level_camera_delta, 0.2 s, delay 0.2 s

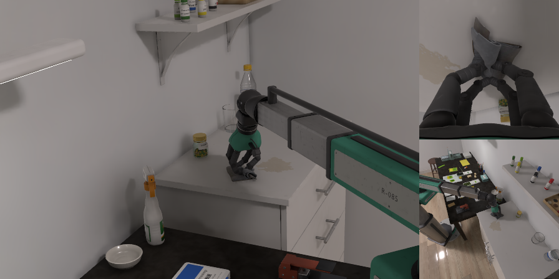R 58 698 1640, -13 94 32, -93 0 -38, 1, tips 18 -7 144, 18 10 144, -18 6 147, -18 -3 146. Camera 1579, -2 34 94, 100 6 0

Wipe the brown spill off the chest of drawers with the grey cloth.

R500479500500500500499t500526484i500463474m500456465r500542466
